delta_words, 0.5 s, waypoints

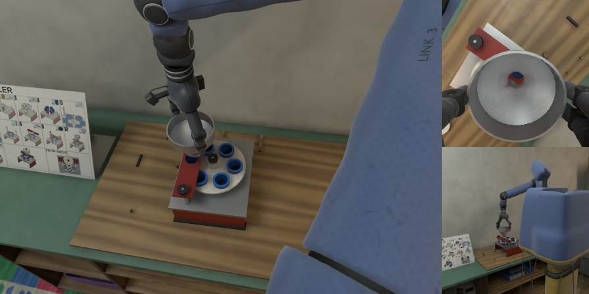R -103 612 533, 1 100 -1, -40 1 92, 115, tips 0 -69 177, 15 69 179, -15 69 179. Camera 907, -3 79 61, 100 4 0

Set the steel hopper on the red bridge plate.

R left 12 down 15 ccw 1 tipleft 1 close 15t500519501i500485501m500486501
